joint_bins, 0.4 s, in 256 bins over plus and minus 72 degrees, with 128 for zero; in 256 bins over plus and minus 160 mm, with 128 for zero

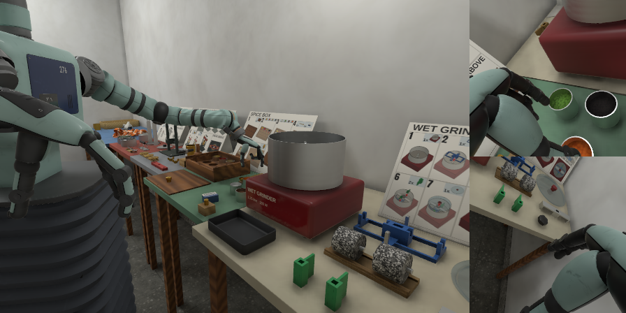R joints 31 140 -58 138 83 -14 46, 310 -428 261, 0 0 -100, 100 0 0, 81, tips 13 -10 103, 18 89 104, 3 90 105. L joints 46 48 -40 75 77 -56 43, 604 253 97, -3 -29 -96, -100 6 1, 40, tips 13 -4 104, 13 -75 106, 5 -37 62. Torso joints 302. Base. Camera 445 -671 364, 10 97 -24, 99 -10 -2

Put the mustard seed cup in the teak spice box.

128 128 128 128 128 128 128 255 128 128 128 128 128 128 128 128 128 131 113 125 118 115 134 139 127 128 128 128 128 128 128 128 128 128 128 128 128 128
